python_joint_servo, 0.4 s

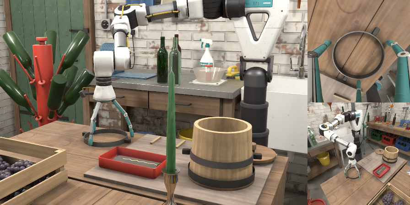R joints 73 70 -101 99 78 -65 -149, 500 -471 815, 0 0 -100, -100 -3 0, 175, tips 0 -103 196, 89 52 196, -89 51 196. Torso joints 432. Base. Camera 1633 306 1270, -87 -44 -23, -45 89 0
arm.servo_j([1.275, 1.220, -1.756, 1.729, 1.369, -1.128, -2.606])
arm.gripper.move(0.175)
arm.move_thumb(0.000, -0.103, 0.196)
arm.move_index(0.089, 0.052, 0.196)
arm.move_middle(-0.089, 0.051, 0.196)
torso.move(0.432)
base.move(0.000, 0.000, 0.000)

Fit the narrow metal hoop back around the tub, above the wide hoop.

arm.gripper.move(0.152)
arm.move_thumb(0.000, -0.084, 0.199)
arm.move_index(0.072, 0.042, 0.199)
arm.move_middle(-0.071, 0.041, 0.200)
